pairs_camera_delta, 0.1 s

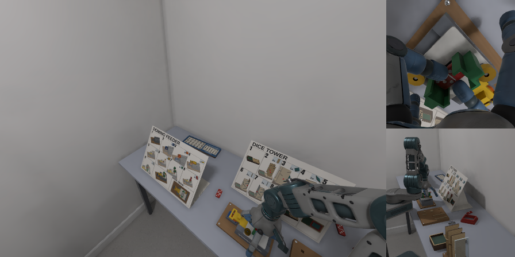R 274 434 615, -1 81 59, -78 -37 50, 16, tips 0 -18 127, 97 0 156, 0 17 127, -98 0 155. Base. Camera 773, 0 -81 -58

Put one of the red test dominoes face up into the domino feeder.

position x=+0 y=+5 z=+4 grip=-15 thumb thumb_x=+0 thumb_y=+2 thumb_z=-1 index index_x=+0 index_y=+0 index_z=+0 middle middle_x=+0 middle_y=-3 middle_z=-3 ring ring_x=+0 ring_y=+0 ring_z=+0 | base forward=+0 left=+0 turn_left=+0.0
